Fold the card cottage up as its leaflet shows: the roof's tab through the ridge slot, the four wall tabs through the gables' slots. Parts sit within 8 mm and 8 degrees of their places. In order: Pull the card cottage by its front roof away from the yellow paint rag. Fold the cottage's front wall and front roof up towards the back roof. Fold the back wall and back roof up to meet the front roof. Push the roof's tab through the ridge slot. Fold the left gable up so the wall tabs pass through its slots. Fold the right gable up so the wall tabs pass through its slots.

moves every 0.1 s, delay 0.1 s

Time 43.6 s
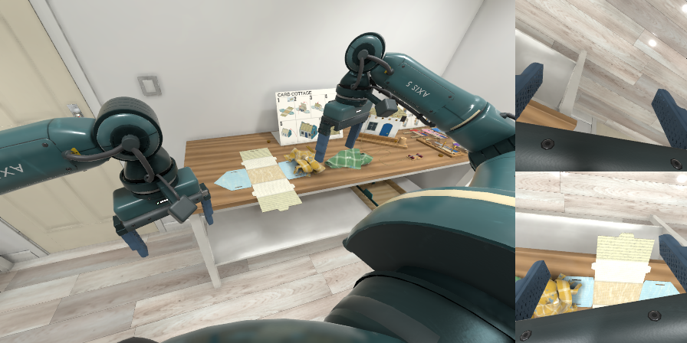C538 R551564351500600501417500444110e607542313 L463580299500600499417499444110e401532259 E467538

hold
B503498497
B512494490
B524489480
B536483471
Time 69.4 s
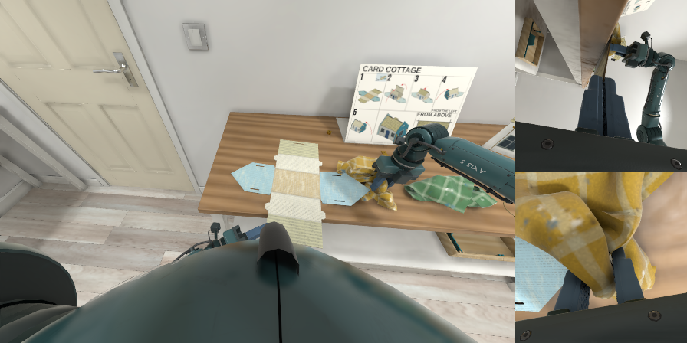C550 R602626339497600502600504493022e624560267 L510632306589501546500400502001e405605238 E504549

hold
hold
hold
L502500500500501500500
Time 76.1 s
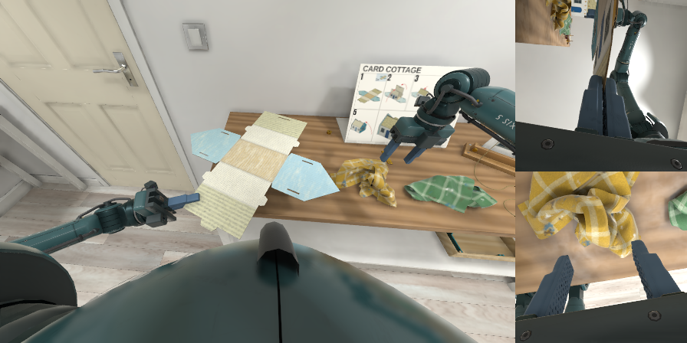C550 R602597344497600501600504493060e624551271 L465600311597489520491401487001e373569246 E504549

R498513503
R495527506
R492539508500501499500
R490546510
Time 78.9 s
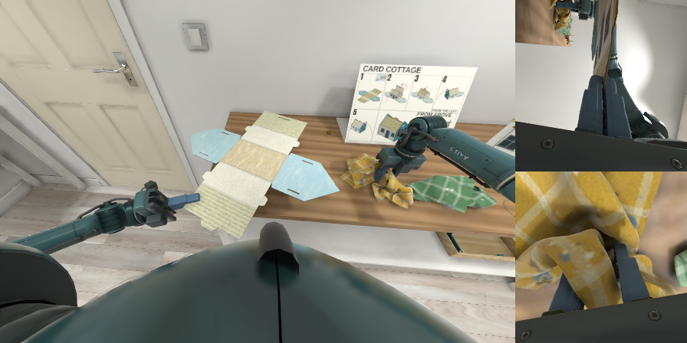C550 R611628349499600501600501492033e618562275 L465600311597489520491401487001e373569246 E504549

hold
hold
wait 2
R500499500
R500492500
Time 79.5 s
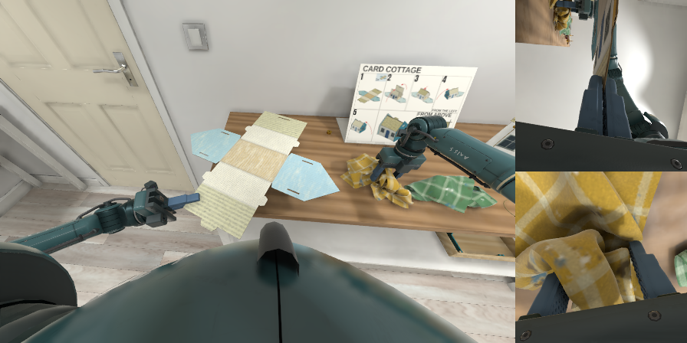C550 R611628349499600501600501492055e618562275 L465600311597489520491401487001e373569246 E504549

R500483500
R500470500 L500499500500500500500
R500460501
R499454501500500501500
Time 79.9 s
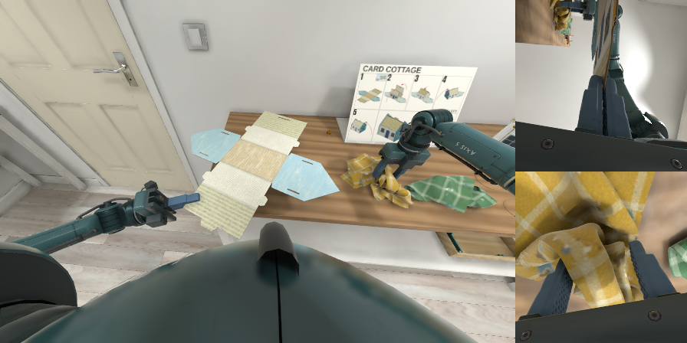C550 R611623349499600501600501492055e620559275 L465600311597489520491401487001e373569246 E504549

R495455502501501503500
R483463507503502510500
R470473512506503519500
R457486517508503527500
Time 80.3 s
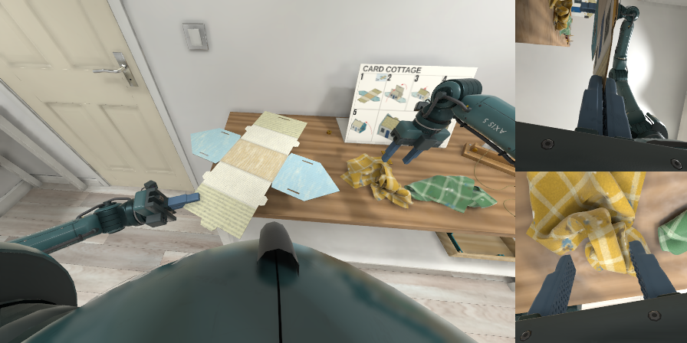C550 R608603351493600503599507491055e621553275 L465600311597489520492401487001e373569247 E504549

R450495519509504532485
R447499520509504534500
R447497520509504535500
R450494519509504535500
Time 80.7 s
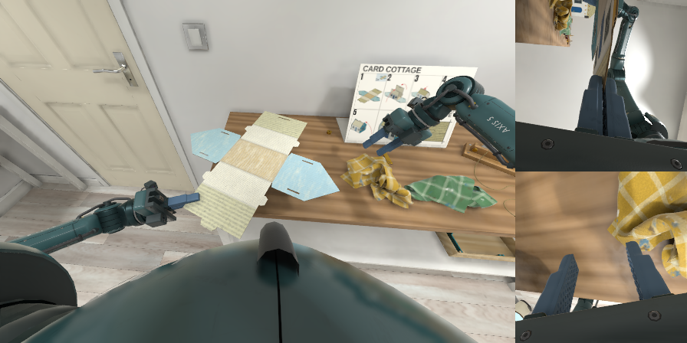C550 R588599358453587516587549490045e620559275 L465600311597489520492401487001e373569247 E504549

R452491518508504535500
R455489517508504536500
R457488517508503536500
R457490517507502534500
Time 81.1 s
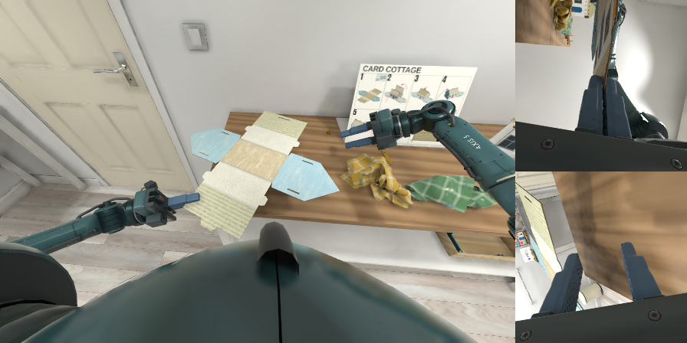C550 R568595366418551527551586494040e614570276 L465600311597489520492401487001e373569247 E504549

R457493517507501531500
R461499514505501525500
R469503511503501517500
R480504507502500509500
